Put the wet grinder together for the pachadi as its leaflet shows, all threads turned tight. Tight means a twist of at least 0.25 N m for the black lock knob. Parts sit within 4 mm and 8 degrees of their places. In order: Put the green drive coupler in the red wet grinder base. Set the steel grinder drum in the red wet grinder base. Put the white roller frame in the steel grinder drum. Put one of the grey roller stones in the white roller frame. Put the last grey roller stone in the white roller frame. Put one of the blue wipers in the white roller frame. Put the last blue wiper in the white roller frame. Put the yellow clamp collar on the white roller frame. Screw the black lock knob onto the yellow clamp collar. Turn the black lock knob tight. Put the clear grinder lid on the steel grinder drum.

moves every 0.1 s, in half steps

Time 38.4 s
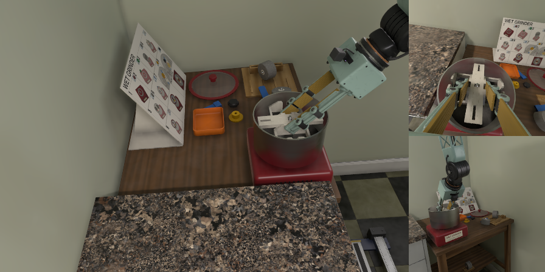C543 R546661431431572499498500600051e614487399

R500508500
R500510500
R500510500
R500510500
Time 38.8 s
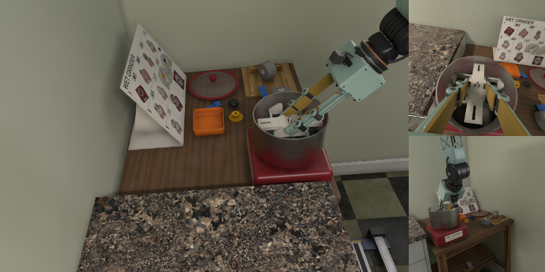C543 R546663431431572499499500600051e614488401

R500510500
R502510500
R502510500
R500510500
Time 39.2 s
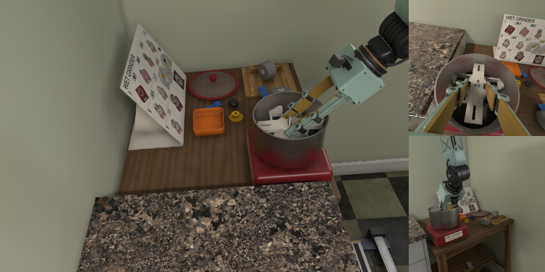C543 R546665431431572499498500600051e613490402

R500508500
R500504500
hold
hold
R500502500500500500510
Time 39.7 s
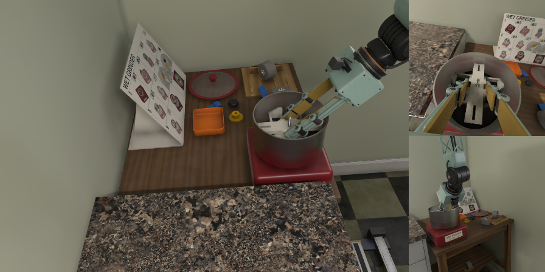C543 R546667431431572499499500600051e613491403

hold
hold
hold
R500480500
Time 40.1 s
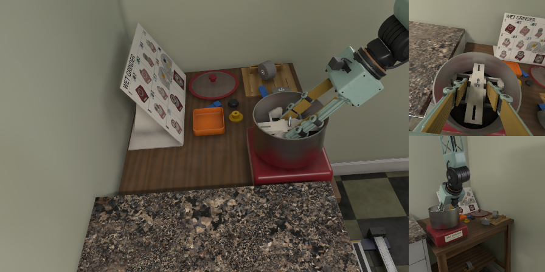C543 R546667431431572499499500600061e613492403

R500446500
R503418506
R507406521
R512420541501506504525
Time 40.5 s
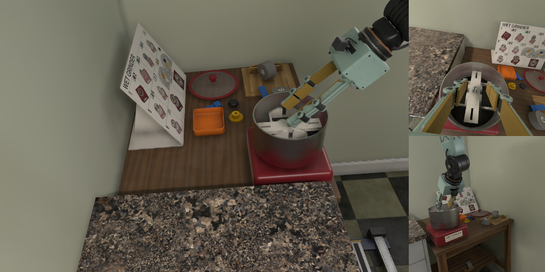C543 R547652433431572500499499600061e617480393

R516444554502516514500
R518474568501528522500
R523496584502536528500
R531508597505540532500
